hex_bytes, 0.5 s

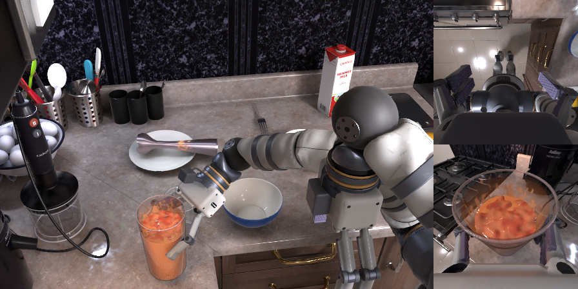R -123 675 591, -69 50 -52, -59 1 80, 88. L 156 498 402, 0 100 0, -13 0 99, 120. Camera 818, -1 60 80, 100 1 0

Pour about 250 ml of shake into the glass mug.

67F7464A19BE80C912635800800800800800800000
